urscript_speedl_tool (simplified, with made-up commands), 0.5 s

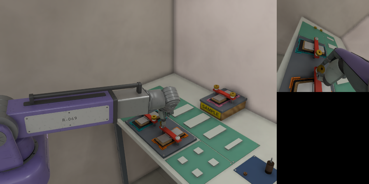R 65 697 915, -1 100 -1, -4 1 100, 4, tips 16 29 122, 16 64 123, 7 32 70, -8 29 64, -17 31 57. Base. Camera 766, -3 50 87, 100 7 0

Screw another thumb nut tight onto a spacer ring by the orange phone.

speedl(in_tool([-0.001, -0.001, 0.001, -0.01, 0.00, 1.79]), a=5)
rq_move(255)
set_thumb([0.000, 0.000, 0.000])
set_index([0.000, 0.000, 0.000])
set_middle([0.000, 0.000, 0.000])
set_ring([0.000, 0.000, 0.000])
set_little([0.000, 0.000, 0.000])
set_base([0.000, 0.000, 0.000])
